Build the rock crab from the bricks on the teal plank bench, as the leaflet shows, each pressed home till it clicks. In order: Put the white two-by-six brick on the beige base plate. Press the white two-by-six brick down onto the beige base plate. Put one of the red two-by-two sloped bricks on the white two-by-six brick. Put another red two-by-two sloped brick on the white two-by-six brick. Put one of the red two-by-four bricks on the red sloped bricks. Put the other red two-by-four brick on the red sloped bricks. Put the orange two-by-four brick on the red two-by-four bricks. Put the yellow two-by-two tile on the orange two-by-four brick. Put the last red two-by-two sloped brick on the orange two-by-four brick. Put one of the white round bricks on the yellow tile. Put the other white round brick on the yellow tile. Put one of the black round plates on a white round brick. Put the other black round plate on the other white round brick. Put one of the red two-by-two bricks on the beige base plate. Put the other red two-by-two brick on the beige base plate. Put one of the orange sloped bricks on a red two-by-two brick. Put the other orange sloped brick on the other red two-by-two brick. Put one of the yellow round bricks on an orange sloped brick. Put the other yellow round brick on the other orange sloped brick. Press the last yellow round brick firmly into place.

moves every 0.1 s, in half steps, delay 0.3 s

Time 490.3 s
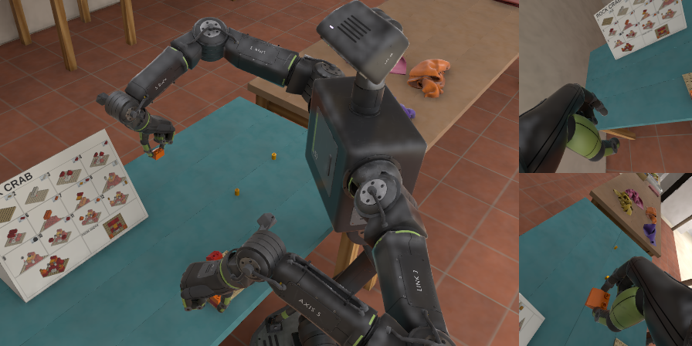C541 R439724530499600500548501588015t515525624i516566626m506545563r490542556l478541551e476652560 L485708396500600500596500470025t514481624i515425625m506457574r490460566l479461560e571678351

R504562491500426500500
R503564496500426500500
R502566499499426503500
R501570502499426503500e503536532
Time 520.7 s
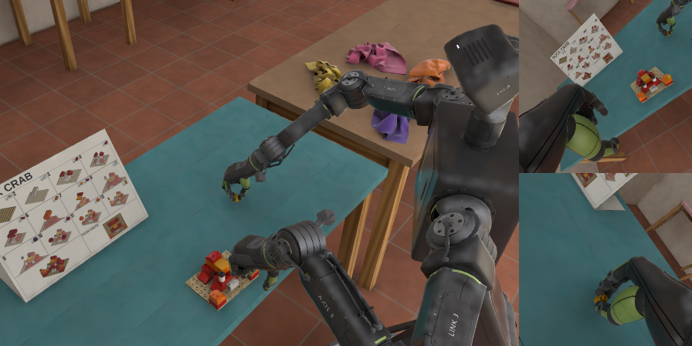C541 R493782546500600500401500515006t515535624i524554625m506558626r490540559l479540554e578694571 L508707412500600500574500432025t514481624i515425625m506457574r490460566l479461560e567678334

R494460388499482498500r499501499l500501499
R494460388499482498500
R495462390499482498500
R493462391499482498500t503517494r500502499
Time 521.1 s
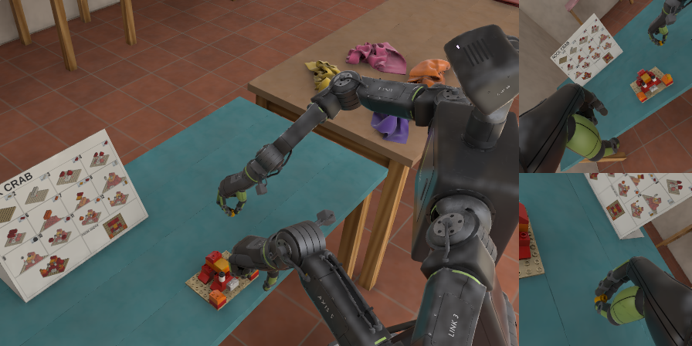C541 R491774522501600500400501502006t515535624i524554625m506558625r490541557l479541552e571692565 L507707412500600500574500432025t514481624i515425625m506457574r490460566l479461560e567678334

R492460389500486500500
R494462388498490501500
R493462391498494501500
R493462391
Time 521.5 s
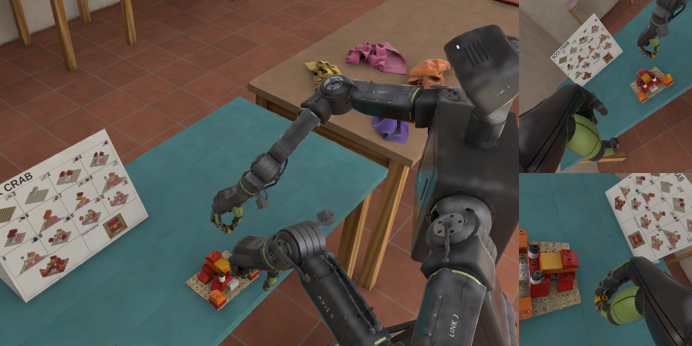C541 R489765497503600500401503488006t515535624i524554625m506557625r490543556l478542551e562689555 L507707412500600500574500432025t514481624i515425625m506457574r490460566l479461560e567678334

R494466388
R494476388
R494496397
R496520414e496544414
